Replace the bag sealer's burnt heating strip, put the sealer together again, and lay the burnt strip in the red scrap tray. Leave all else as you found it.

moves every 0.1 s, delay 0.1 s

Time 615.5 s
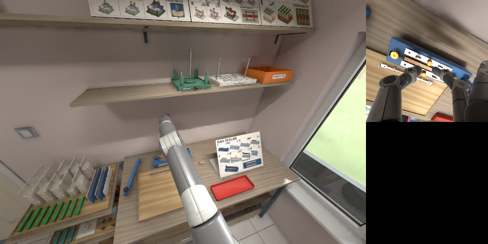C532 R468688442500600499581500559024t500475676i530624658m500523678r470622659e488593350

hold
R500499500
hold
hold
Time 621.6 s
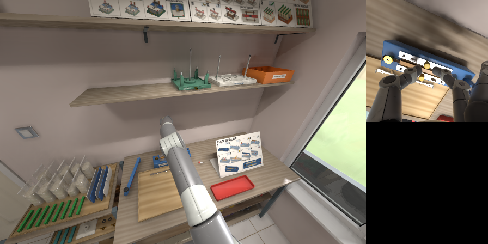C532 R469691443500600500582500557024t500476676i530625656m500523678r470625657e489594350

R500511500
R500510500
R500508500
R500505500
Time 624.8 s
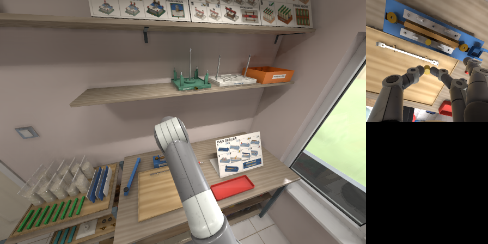C532 R482684415501600503583498556012t500482675i530595676m500517678r470598675e490564332

R513524472
R509528480500500499500
R506529487
R503529492
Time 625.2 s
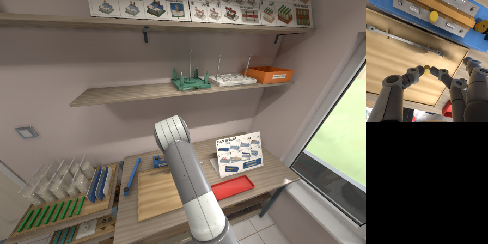C532 R488695404502600503583497556012t500482675i530595676m500517678r470598675e491560328

R502529496
R501527499
R501524500
R500517500
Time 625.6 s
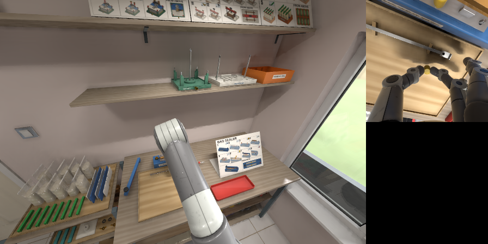C532 R488708402502600502583497556012t500482675i530595676m500517678r470598675e489566333

R500510500
R500505499
R500502499t500513495m500480492
R500501500t500506498m500491497
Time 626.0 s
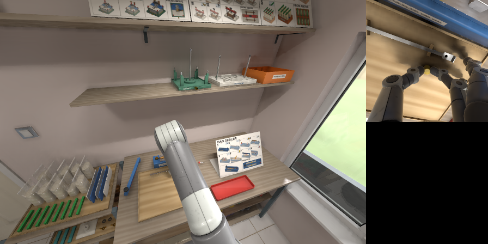C532 R488712402502600503583497556012t500482675i530595676m500517678r470598675e489569335

Rt500499500m500501500
Rt500498500m500501500
Rt500497500m500502500
Rt500496500m500503500
hold
Ri500505497r500505497
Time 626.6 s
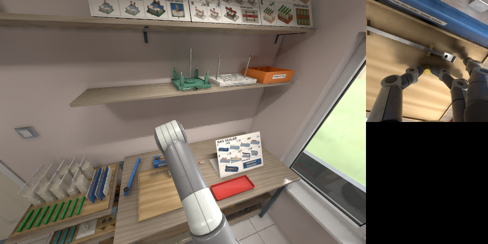C532 R488712402502600503583496556018t500479675i530595676m500520678r470598675e489569335

Rt500498500i500516491r500515491
Ri500517491m500501500r500520487
Ri500520487r500518487
Ri500515489r500512491
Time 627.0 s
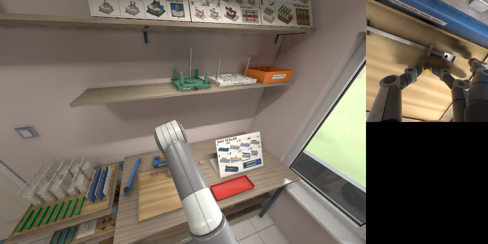C532 R488712402502600503583496556022t500476676i530608669m500522678r470611668e489569335

Ri500511492r500507494
Ri500506495r500504496
Rr500502498
Ri500501499
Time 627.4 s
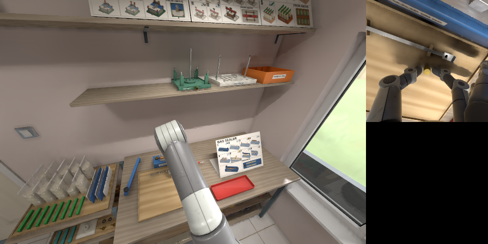C532 R488712402502600503583496556023t500476676i530623658m500522678r470623659e489569335

R500488500
R500472500
R500462501500501500500
R499459503499502499500
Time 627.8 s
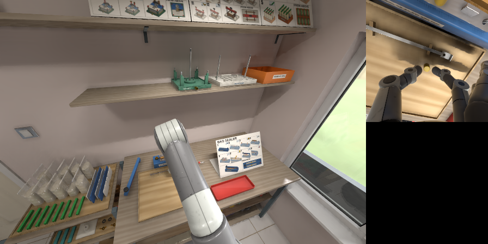C532 R488706402502600503583496556023t500476676i530624657m500522678r470624657e489565332

R494460511499506500500
R488463520499513501500
R483474531499519501500
R477487540498524501500
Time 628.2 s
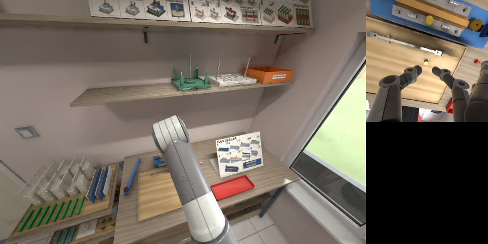C532 R486688407502600502588497547023t500476676i530624657m500522678r470624657e489560327

R475496544498527501500
R476501544499527501500
R482508533500521502500
R489517519501512502500
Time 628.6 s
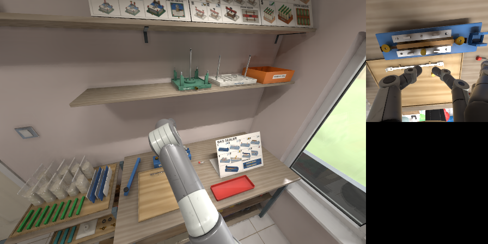C532 R476685426501600499600499509023t500476676i530624657m500522678r470624657e483575336

R496516508501505501500
hold
R500501500
hold
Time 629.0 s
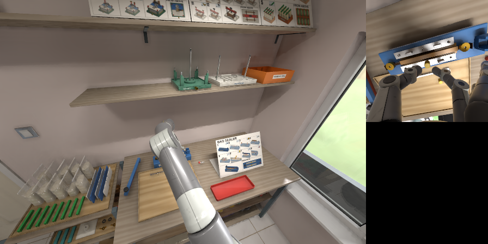C532 R472690431500600499600500497023t500476676i530624657m500522678r470624657e482582341

hold
R501505500
R501510500501500500500
R501512501
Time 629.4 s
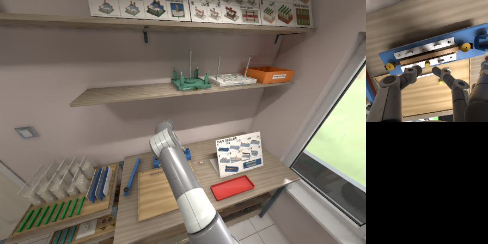C532 R472691431500600500600500498023t500476676i530624657m500522678r470624657e482582341

R500511500
R500510500
R500509500
R500506500
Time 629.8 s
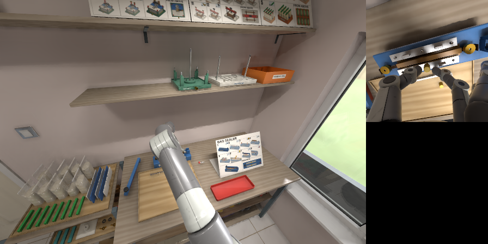C532 R473696431500600500600500498023t500476676i530624657m500522678r470624657e482585342

hold
Rt500499501
Rt500503500m500496500
Rt500504500
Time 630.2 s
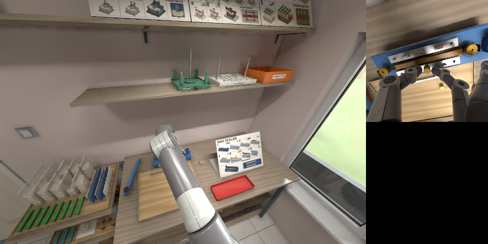C532 R473697431500600501600500497022t500476675i530624657m500521678r470624657e481585342

Rt500504500m500495500
Rt500504500m500495500
Rt500499500m500499499
Rt500505498i500497502m500491496r500497503
R500499500t500511495i500493506m500482492r500493506
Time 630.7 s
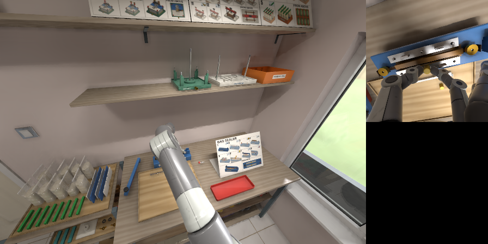C532 R473698431500600500600500498016t500479676i530624657m500518678r470624657e481585342

R499496500t500515494i500492506m500478490r500493506
R499492500i500492506r500492506
R499488500i500492506m500478491r500492506
R500489499i500492505r500492506
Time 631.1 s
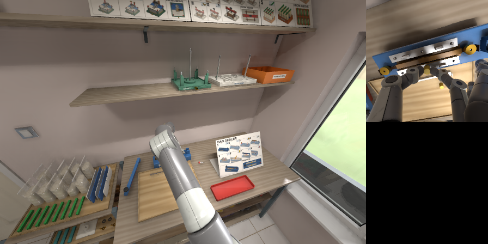C532 R472695431500600501600500498012t500481675i530615664m500516677r470616664e482585342

R500488500i500492505r500492505
R501487500i500492505r500492505
R501491500i500492505r500492505
Ri500492504r500492505
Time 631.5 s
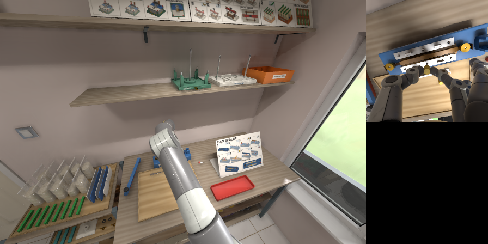C532 R472690431500600501600500498012t500481675i530605671m500516677r470606671e482582340

Ri500491504r500494503
R500500500
R500497499
R500487492500501499500i500498502r500497501
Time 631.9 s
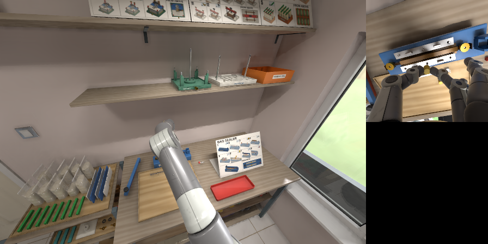C532 R472690431500600500600500498012t500481675i530596675m500516678r470599675e482582340

R500478482500502499500
R500483466500503499500i500499501r500496501
R501494454499504499500
R500503451499505499500
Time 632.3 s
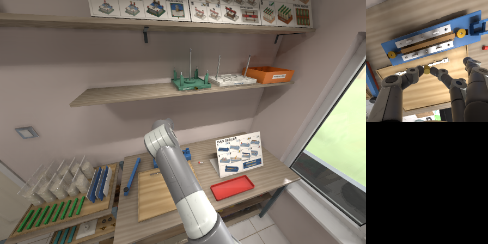C532 R473683417501600501600499493012t500481675i530595677m500516678r470594676e480569329

R500509453499505498500
R500518462499503498500e489492481
R500526473499502499500e489502492
R501531484499502499500
